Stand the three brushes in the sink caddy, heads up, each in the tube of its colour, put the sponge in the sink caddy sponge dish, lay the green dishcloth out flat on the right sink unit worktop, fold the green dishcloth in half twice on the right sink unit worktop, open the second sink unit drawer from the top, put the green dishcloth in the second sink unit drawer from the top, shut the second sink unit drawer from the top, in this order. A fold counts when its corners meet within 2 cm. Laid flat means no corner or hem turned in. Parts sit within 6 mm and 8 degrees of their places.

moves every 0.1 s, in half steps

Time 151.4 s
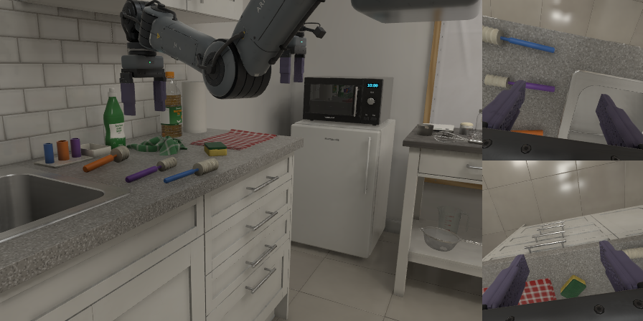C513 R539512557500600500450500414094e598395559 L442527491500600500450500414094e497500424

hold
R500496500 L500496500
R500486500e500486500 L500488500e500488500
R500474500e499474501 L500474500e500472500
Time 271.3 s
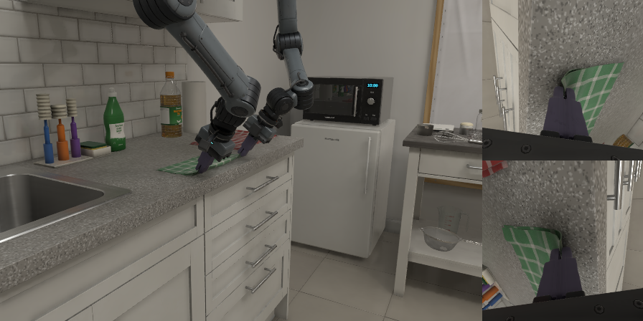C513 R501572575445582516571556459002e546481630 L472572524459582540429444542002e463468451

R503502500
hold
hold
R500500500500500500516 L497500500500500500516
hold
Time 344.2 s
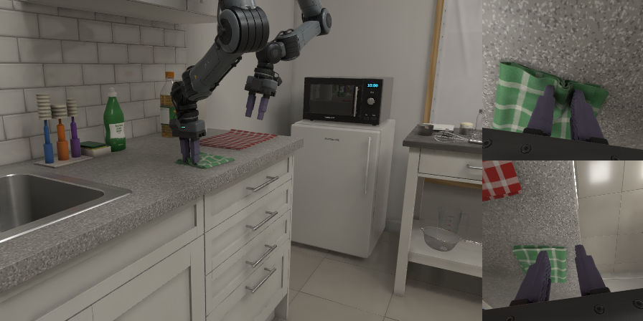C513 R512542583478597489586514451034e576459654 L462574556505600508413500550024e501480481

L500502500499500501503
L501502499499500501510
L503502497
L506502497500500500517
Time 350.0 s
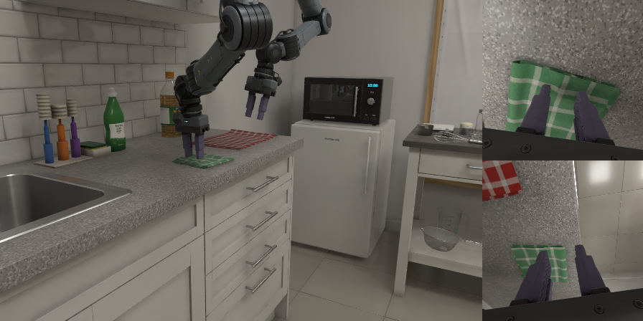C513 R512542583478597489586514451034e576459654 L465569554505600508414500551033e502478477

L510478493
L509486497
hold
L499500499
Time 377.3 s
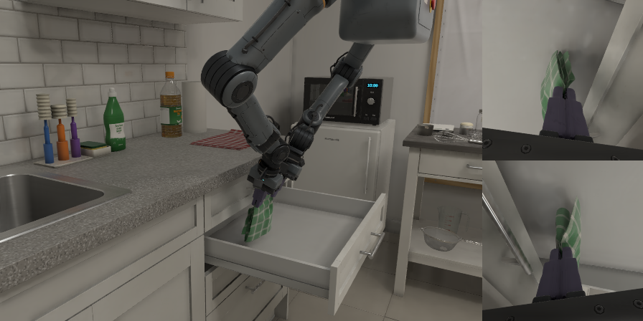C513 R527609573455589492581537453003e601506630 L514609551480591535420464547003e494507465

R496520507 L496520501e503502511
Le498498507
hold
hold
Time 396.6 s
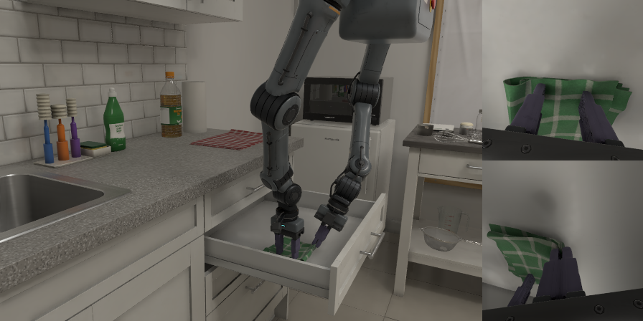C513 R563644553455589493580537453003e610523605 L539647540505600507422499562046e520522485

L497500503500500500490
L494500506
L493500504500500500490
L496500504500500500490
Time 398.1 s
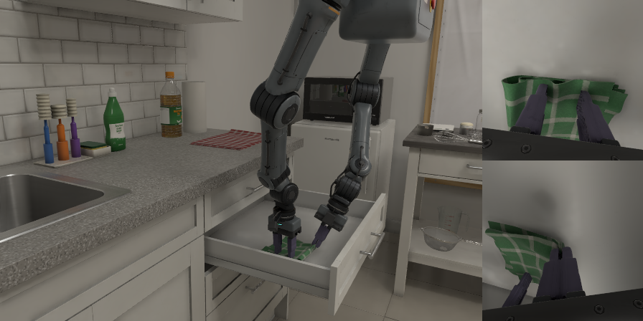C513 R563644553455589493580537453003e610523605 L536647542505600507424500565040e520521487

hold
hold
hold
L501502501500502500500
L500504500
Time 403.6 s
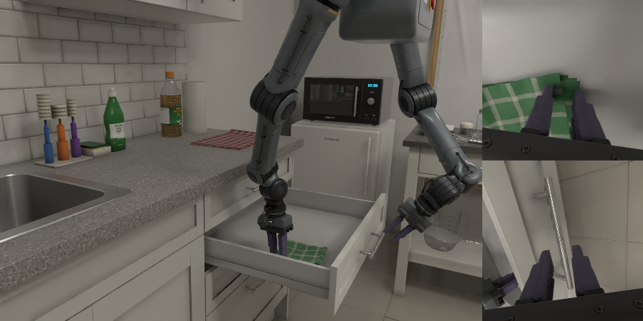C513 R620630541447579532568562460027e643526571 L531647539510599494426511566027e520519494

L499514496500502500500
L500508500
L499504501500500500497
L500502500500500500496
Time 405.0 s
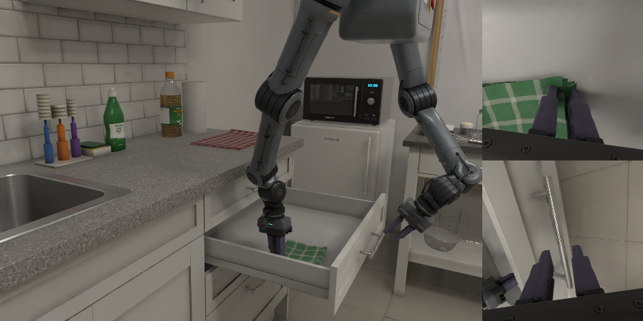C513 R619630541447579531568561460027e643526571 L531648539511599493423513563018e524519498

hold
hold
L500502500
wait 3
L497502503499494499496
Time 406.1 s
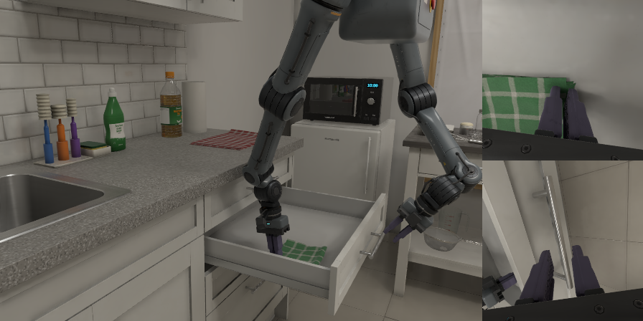C513 R619630541447579531568561460027e643526571 L530648540515599492419517556009e526518503

hold
hold
hold
L500502500500498500505
hold
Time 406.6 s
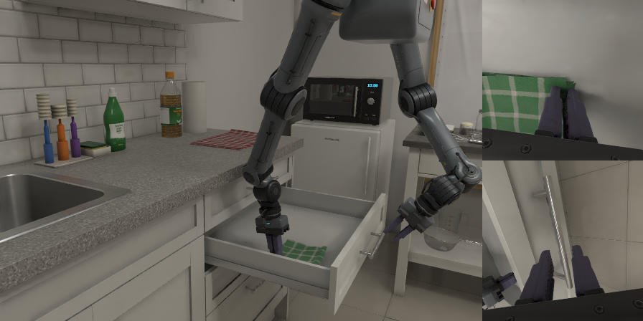C513 R619630541447579531568561460027e643526571 L530648541515598492418517555009e527518503

L500502500500500500500
hold
L500502500500500500505
L499502499500500500497
hold
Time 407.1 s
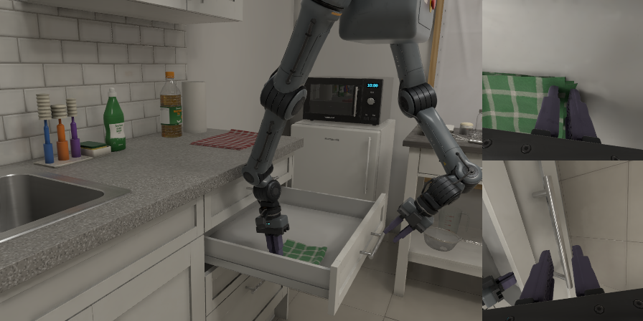C513 R619630541447579531568561460027e643526571 L530648541516598492419518555014e527518504

L500502500500500500497
L500498500500500500497
L501492499
L500484497
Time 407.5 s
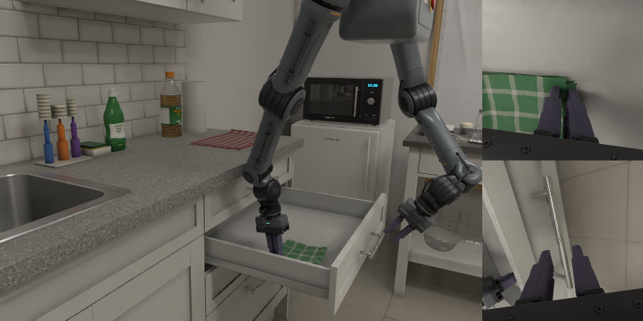C513 R620630541447579531568561460027e643526571 L530647541516598492419517555011e525518502

L499480499500500500511
L497482500501500501500
L500488500503500506500
L500488500506500509500
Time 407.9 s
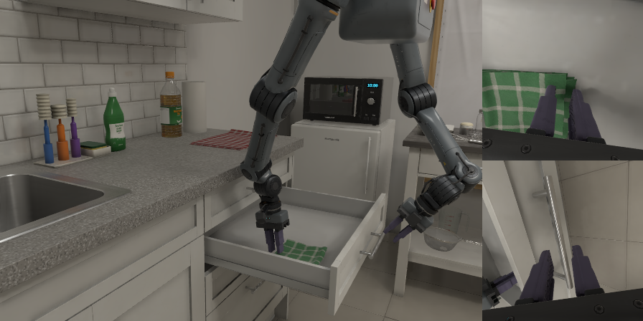C513 R619630541447579531568561460027e643526571 L530643541513599493418515556022e519519495

L503484500507500510500
L501484499506500509500
L501488499506500506500
hold
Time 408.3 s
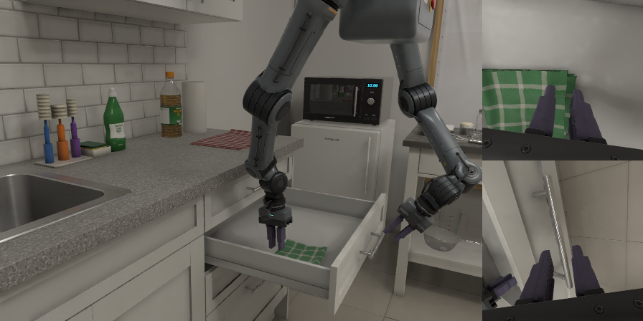C513 R619630541447579531568561460027e643526571 L530640540507600497418507556022e515519487

hold
hold
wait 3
L499500501
hold
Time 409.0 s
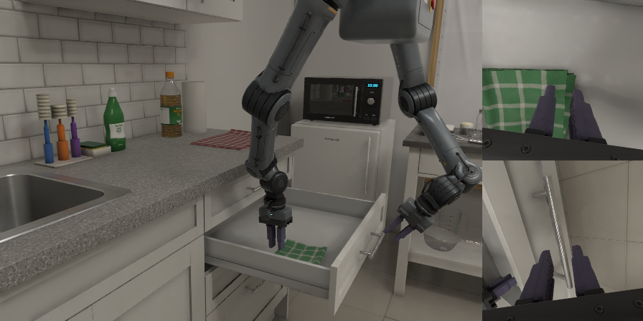C513 R619630541447579531568561460027e643526571 L530640541507600498417507556022e515519486

hold
hold
R494506503 L500488494501500501508
R490514507 L503472489504498504500e472494463
R480526511e502500493 L503450480508496509500e460488439
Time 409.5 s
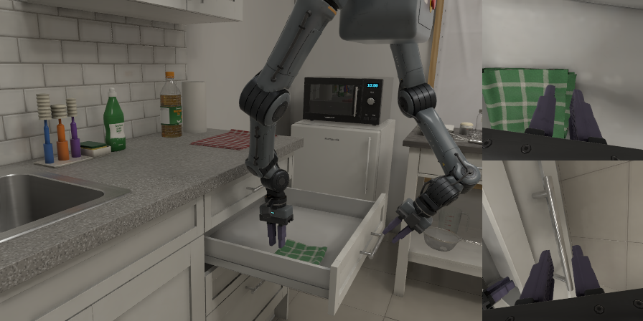C513 R618632542447579531568562460027e642526571 L530637540505600499417505556022e512519482

R474536514499498501500 L507432473513496513500
R474540514 L512420469514496514500
R471538517 L512416469514496514500
R477528514 L509418472515496513500
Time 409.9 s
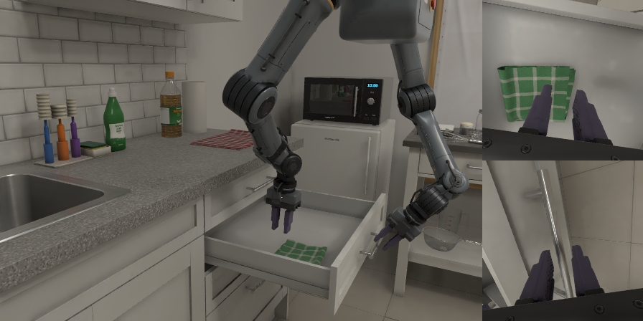C513 R612640545446579531568562461027e641526567 L532620533495599509416491553030e504514464

R487518510500500500473 L509424472515496513500
R496508501 L509444478510496510500
L506464486506498506500
L503482497504498504500
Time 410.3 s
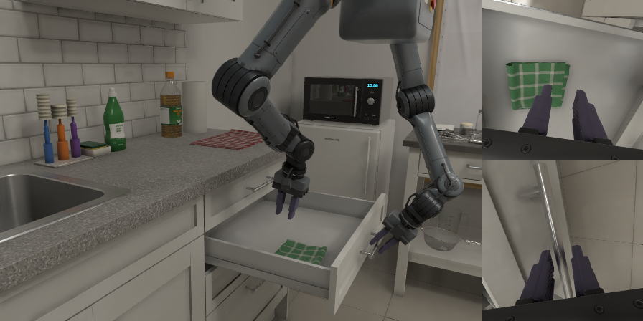C513 R611642546446579531568562460020e639526566 L534607528487598517415480550030e499509454

hold
L500500500500500500500
hold
hold
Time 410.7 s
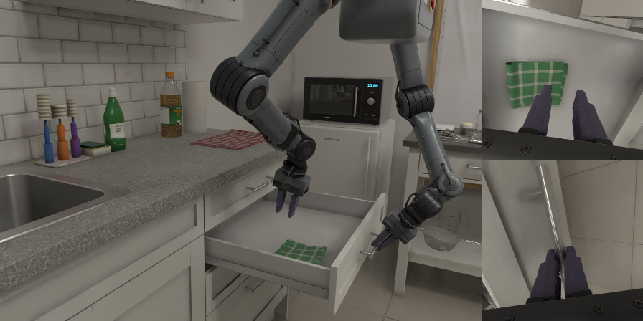C513 R611642546446579531568562460012e639526566 L534606528486597518415479549030e499509453

hold
R487502510
R470502518
R439502537
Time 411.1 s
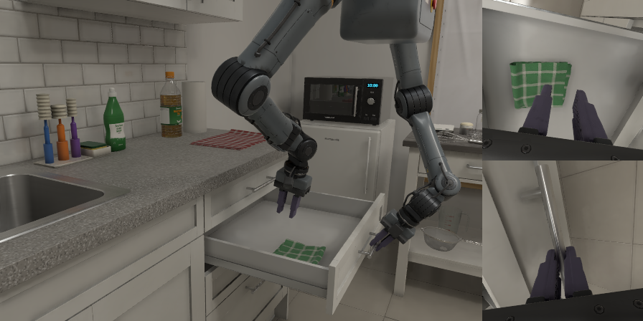C513 R608642547447579530568561460012e639527569 L535607528487598518415480549030e499509453

R409502555
R391502566501500501500e451508573
R389502566e448504564
R394502563e452500554
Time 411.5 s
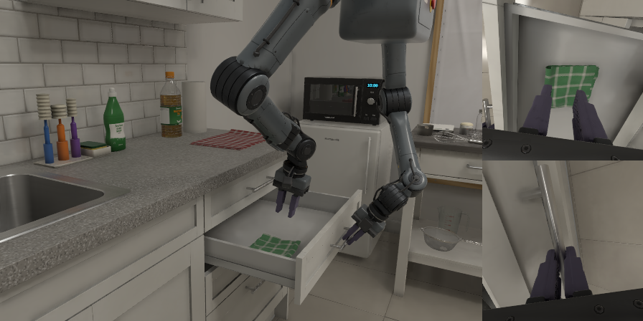C513 R587642559448580530569561460012e630528584 L534606528486597518415479549030e499509453

R400502561e457498547
R401502559e457498542
R399504562
R396504562
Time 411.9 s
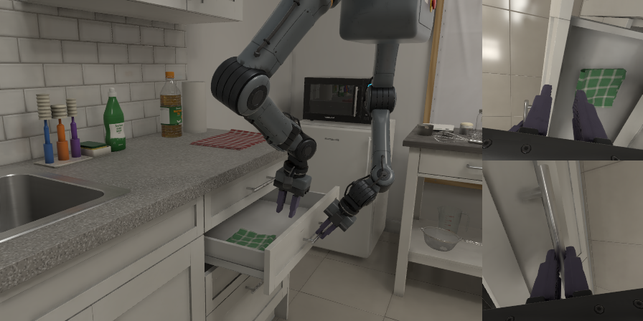C513 R567642571447579530568561460012e621527594 L534606528486597518415479549030e499509453

R397504563
R400504561
R401504559
R404504559e447494512
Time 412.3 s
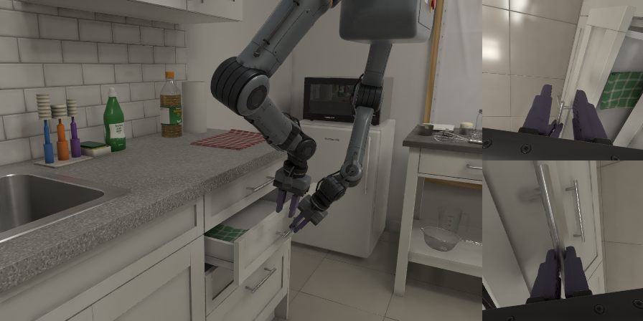C513 R546642583447579530568561460012e612525599 L534606528486597518415479549030e499509453

R406504558
R413504554
R424504545501500499500
R447504535
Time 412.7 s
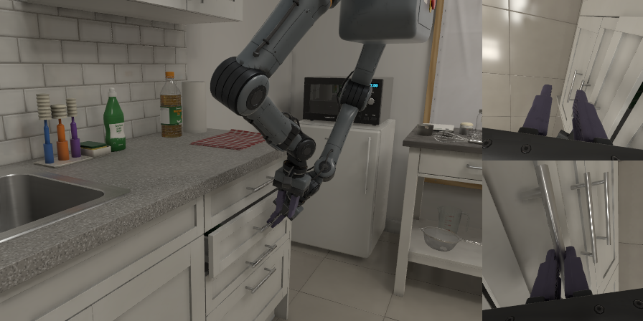C513 R527642595447579530568561460012e600524599 L533606528486597518415479549030e499509453

R466504522 L501500499
R480504514
R486504511
R493504507
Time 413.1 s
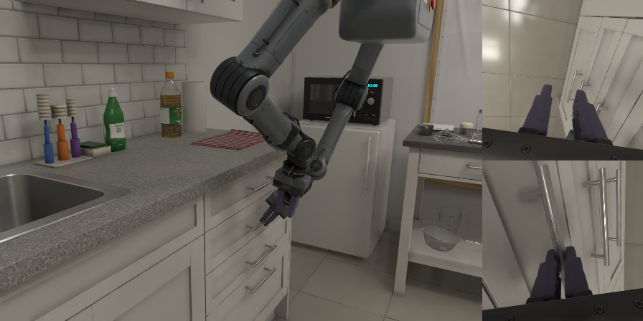C513 R523642597447579530568561460012e598523598 L534606528486597518415479549030e499509453

R494504506
R493504507
hold
hold
R497500500500500500500
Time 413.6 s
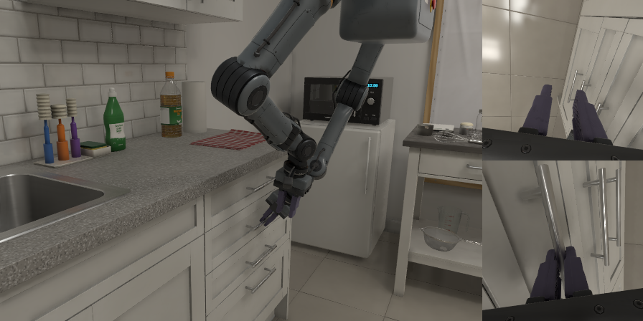C513 R523642597447579530568561460012e597523598 L534607528486598518415479549030e499509453

hold
hold
hold
R500500500
hold
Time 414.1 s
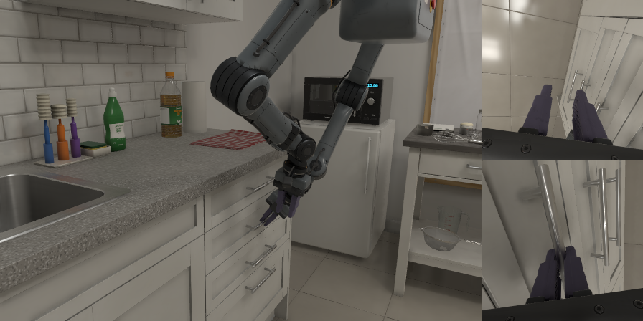C513 R523642597447579530568561460012e598523598 L534606528486597518415479549030e499509453

hold
hold
R500500500500500500515
hold
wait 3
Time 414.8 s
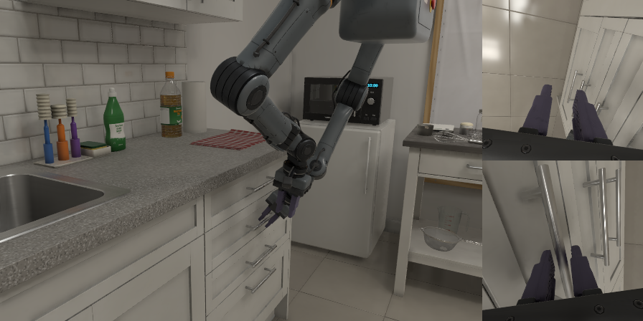C513 R523642597447579530568561460027e598523598 L534606528486597518415479549030e499509453

hold
R500498500
R501494501
R506486500503500500500
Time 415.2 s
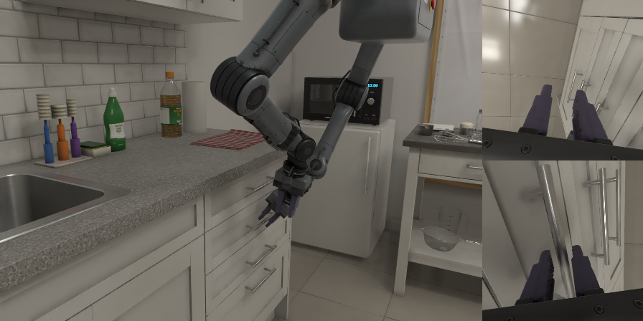C513 R524640597447579531568561460027e599523600 L534606528486597518415479549030e499509453

R518472493
R530458485
R543450481
R553448477501500501500
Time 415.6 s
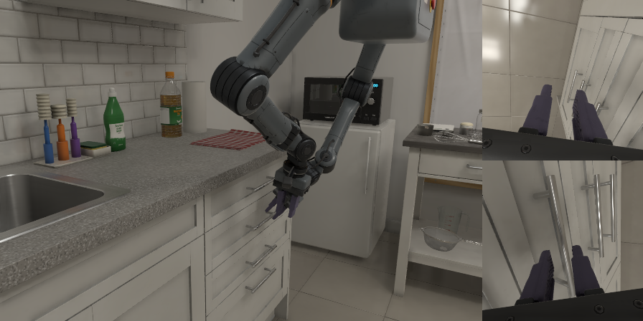C513 R531631593447579531568561461027e605521609 L534606528486597518415479549030e499509453

R564446474
R570446471
R571448473e533482534
R565454476
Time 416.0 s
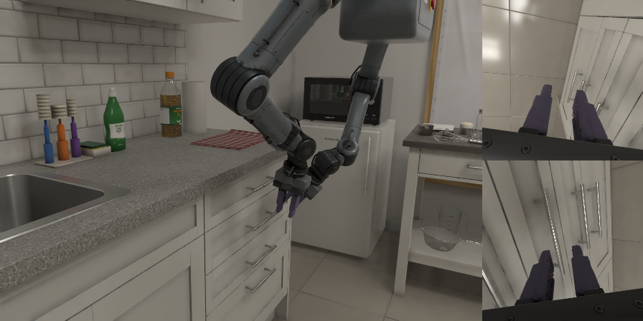C513 R546619587447579531568562461027e615517618 L534606528486597518415479549030e499509453

R547466482
R530480488
R513490493
hold
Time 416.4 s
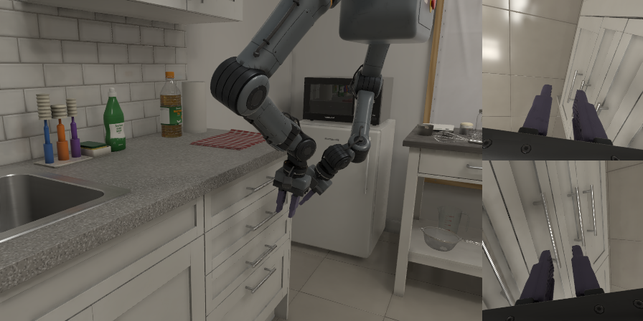C513 R552615585447579532568562461027e618516620 L534606528486597518415479549030e499509453

hold
hold
hold
hold
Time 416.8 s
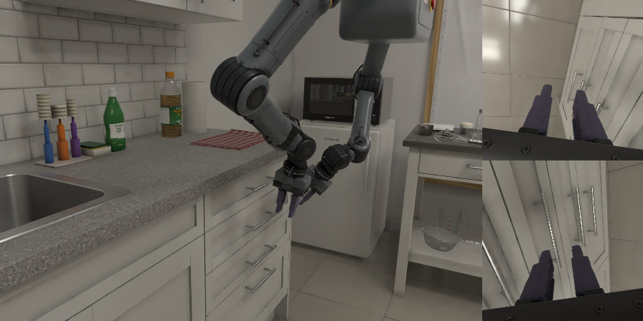C513 R552615585447579532568562461027e618516620 L534606528486597518415479549030e499509453

hold
hold
hold
hold
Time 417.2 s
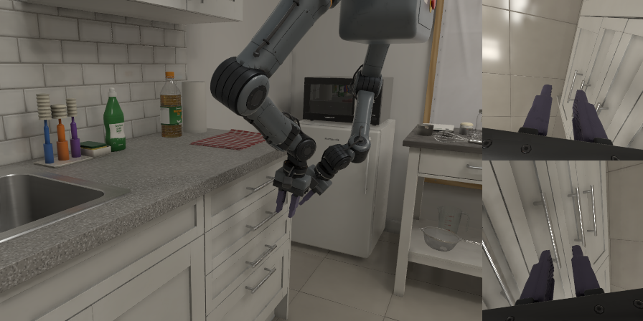C513 R552615585447579532568562461027e618516620 L534606528486597518415479549030e499509453

done
